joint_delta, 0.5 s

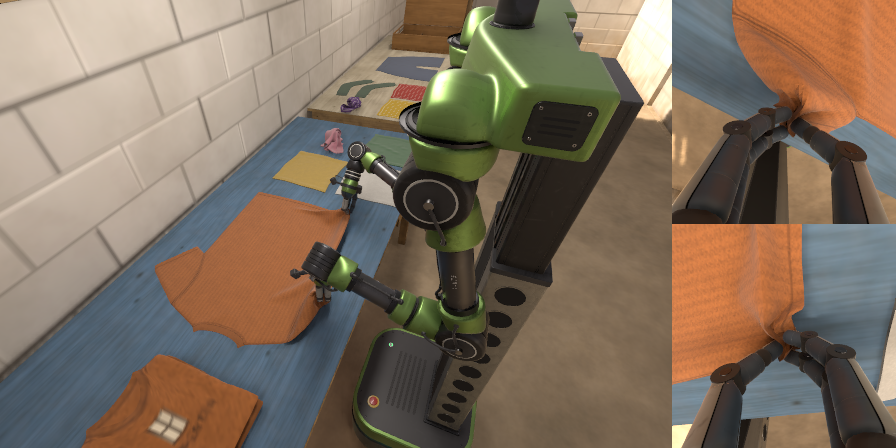R joints 24 -4 108 42 -111 80, 426 -293 859, 8 0 -100, -4 -100 0, 0, tips 0 -8 145, 12 8 146, -12 5 145. L joints -1 -24 133 34 -88 124, 332 154 907, 0 0 -100, 46 -89 0, 0, tips 0 15 144, 12 0 146, -12 -1 145. Torso joints 669. Base. Camera 54 693 1725, 30 -69 -67, -93 -38 -2

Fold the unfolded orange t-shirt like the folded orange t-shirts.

R488532501513500520500t500524486i500483492m500483492 L510643475526376536500t500478489i500518490m500514492 B500500500
